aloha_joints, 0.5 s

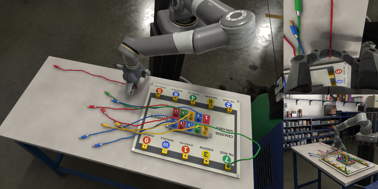R joints -8 72 -74 134 61 78 76, 263 -301 34, -4 3 -100, -78 62 5, 5, tips 0 -17 158, 30 109 170, 0 12 160, -30 107 170. Torso joints 810. Base. Camera 910 -408 919, -55 12 -83, 22 97 0
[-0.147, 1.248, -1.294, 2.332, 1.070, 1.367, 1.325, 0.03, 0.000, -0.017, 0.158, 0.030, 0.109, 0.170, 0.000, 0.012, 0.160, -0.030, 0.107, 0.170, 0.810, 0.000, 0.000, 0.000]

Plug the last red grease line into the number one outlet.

[-0.151, 1.242, -1.302, 2.333, 1.059, 1.369, 1.328, 0.00, 0.000, -0.009, 0.154, 0.030, 0.109, 0.169, 0.000, -0.001, 0.153, -0.030, 0.099, 0.175, 0.810, 0.000, 0.000, 0.000]
